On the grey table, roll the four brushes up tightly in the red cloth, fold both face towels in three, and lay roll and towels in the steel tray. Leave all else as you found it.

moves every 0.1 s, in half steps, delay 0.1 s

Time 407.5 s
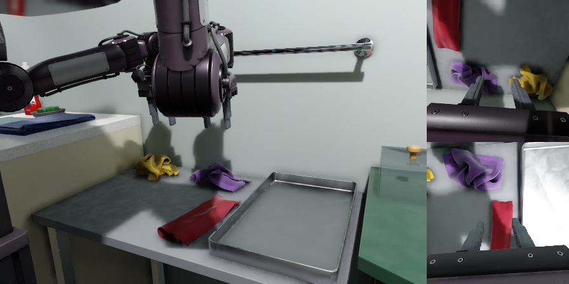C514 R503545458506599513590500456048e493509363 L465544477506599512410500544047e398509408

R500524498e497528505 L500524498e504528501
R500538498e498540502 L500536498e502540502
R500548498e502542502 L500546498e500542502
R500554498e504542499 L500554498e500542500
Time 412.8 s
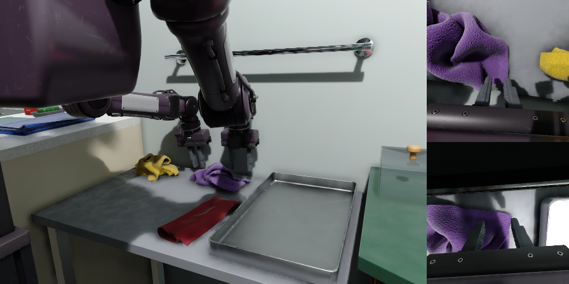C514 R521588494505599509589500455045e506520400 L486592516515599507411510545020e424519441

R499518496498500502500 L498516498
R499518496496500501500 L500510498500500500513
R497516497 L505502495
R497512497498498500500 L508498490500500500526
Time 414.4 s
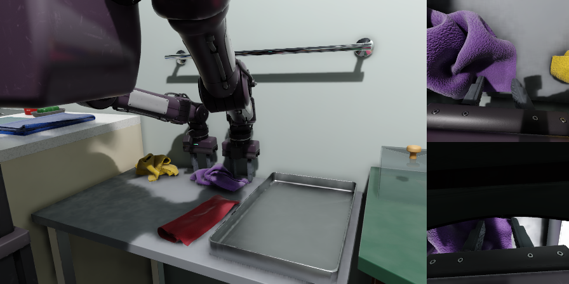C514 R521596495503600506590500456045e506514406 L489597515506599511411500545046e428514443

hold
L495496495
hold
hold
L499496496
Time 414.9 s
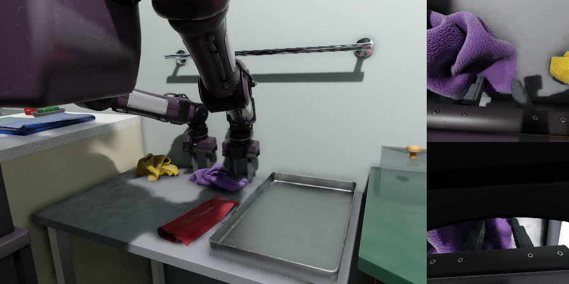C514 R521596495503600506590500456045e506514406 L489596515506599511411500545046e428515443

hold
L497498497
L497500497
R499502494 L497502497
L497504497
L497506497
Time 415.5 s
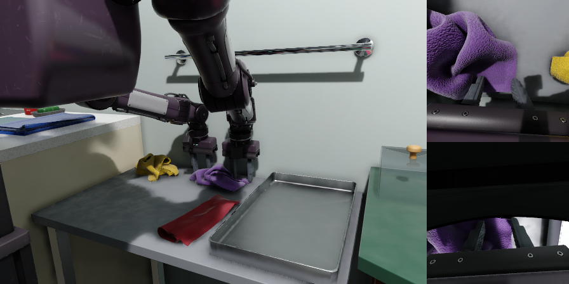C514 R521597495503600506590500456045e506513406 L489597515506599511411500545046e428515443

hold
R499502494500500500497 L497504497500500500497
hold
R499504494
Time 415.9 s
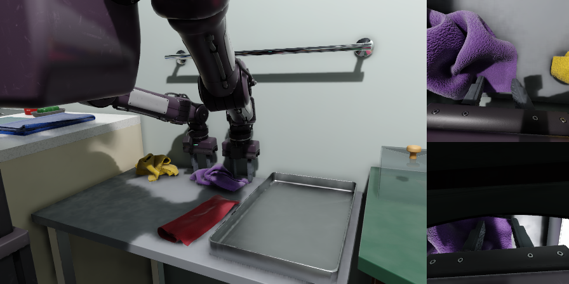C514 R521596494503600507590500456045e506513406 L489597515506599511411500545046e429513444

hold
L495502495500500500497
R501502494498502500497
L495504495500500500497
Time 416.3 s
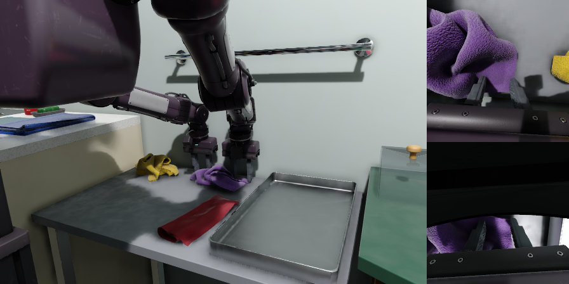C514 R521597495503600507590500456042e506513406 L489597515506599512411500545040e429513444

R501504494500500498497
L495504495500500502497
R500502492500500498497
L495504495500500500497
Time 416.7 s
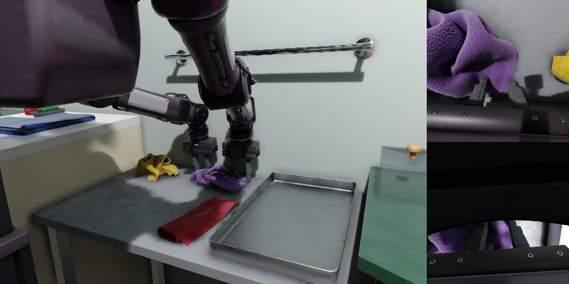C514 R521597495503600507590500456036e506513406 L489597515506599512411500545035e429513444

R501504494500500500497
L495504495498500500497
R499504494500500498497 L495506495
L495506495500500500497
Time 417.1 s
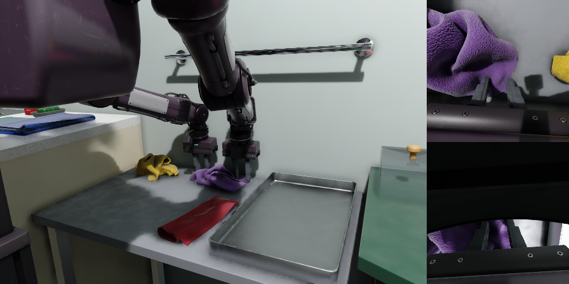C514 R521597495502600507590501456031e507513406 L489597515506599511411500545029e429513444

R500502492498500500497 L495504495
L494504493500500502497
R501504494500502498497
L494506493500500500497
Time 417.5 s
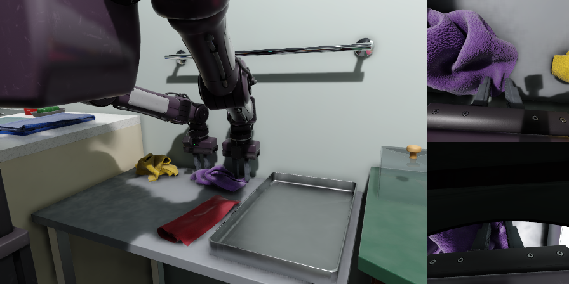C514 R521597495502600506590501456025e507513406 L489597515506599512411500545024e429513444

R498504492500500500497
L495506495498500500497
R500504492500500498497
L494504493500500500497
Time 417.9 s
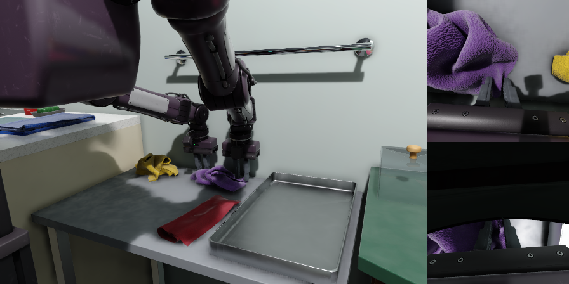C514 R521597495502600507590501455019e506513406 L489597515506599511411500545018e429512444

R501504494498500500497
L492504493500498502497
R500504492500500498497 L493506495
L495506495500500500497
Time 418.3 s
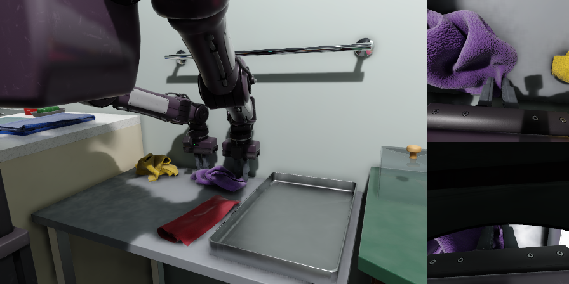C514 R521597495502600506590501456014e507512407 L489597515506599512411500545013e429513444

R500504492500500500497
hold
R500504492498500500497 L494504493
hold
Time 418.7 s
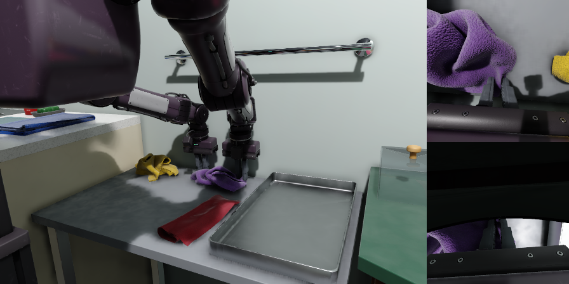C514 R521597495503600507590501456009e507513406 L489597515506599512411500545012e429513444

R499504494 L495506495
hold
hold
R499504494500500498508
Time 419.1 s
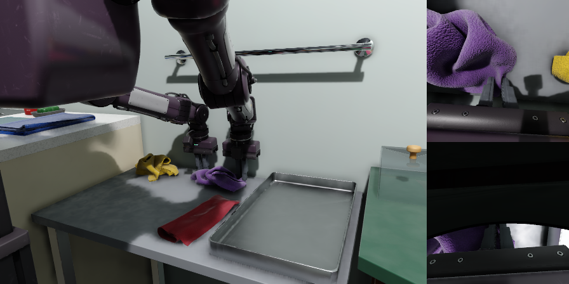C514 R521597495502600506590501456005e507512407 L489597515506599512411500545012e429513444

hold
hold
hold
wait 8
R498504492500502500505 L495506495498500500497
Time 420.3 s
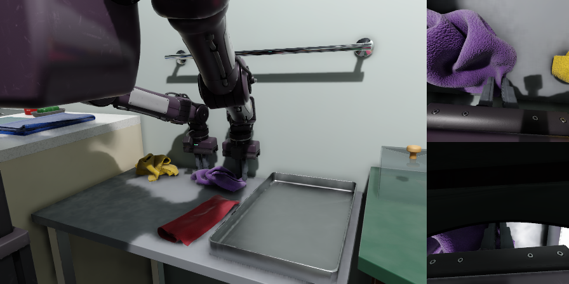C514 R521597495503600506590500456006e506512407 L489597515506599512411500545012e429513444

L495506495498500500505
hold
hold
R499504494 L494506493502500500505
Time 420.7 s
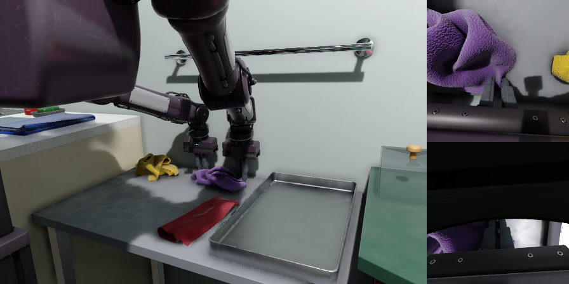C514 R521597495503600507589500455006e506513406 L489597515506599511411500545011e430512445

hold
hold
L495506495498500502500
hold
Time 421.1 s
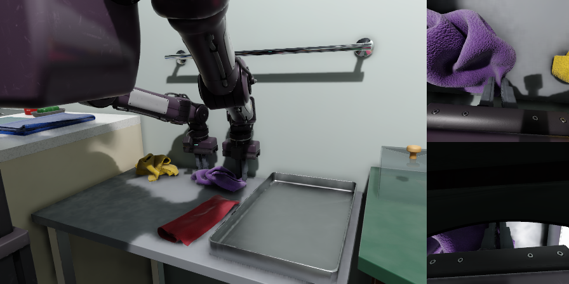C514 R521597495503600506589500455005e506512407 L489597515506599512411500545010e429514444

hold
hold
hold
Le495496507
Le492492512
